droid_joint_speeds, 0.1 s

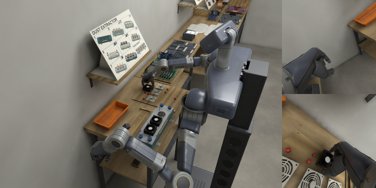R joints 66 71 -97 87 51 -50 34, 561 -330 26, 0 0 -100, 100 -4 0, 42, tips 15 6 125, 15 83 125, 6 44 74, -10 40 66, -21 39 59. L joints 93 59 -61 101 66 -84 -7, 418 464 153, -1 0 -100, -100 1 1, 11, tips 15 -29 125, 15 -65 126, 7 -44 74, -10 -40 66, -21 -39 60. Torso joints 551. Base. Camera -69 1030 1064, 36 -72 -59, -90 -45 -1

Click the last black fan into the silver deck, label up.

[0.00, 0.00, 0.00, 0.00, 0.00, 0.00, 0.00, 0.62, 0.000, 0.013, 0.000, 0.000, -0.020, 0.000, 0.000, 0.000, 0.000, 0.000, 0.000, 0.000, 0.000, 0.000, 0.000, 0.00, 0.00, 0.00, 0.00, 0.00, 0.00, 0.00, 0.89, 0.000, 0.000, 0.000, 0.000, 0.000, 0.000, 0.000, 0.000, 0.000, 0.000, 0.000, 0.000, 0.000, 0.000, 0.000, 0.000, 0.000, 0.000, 0.00]
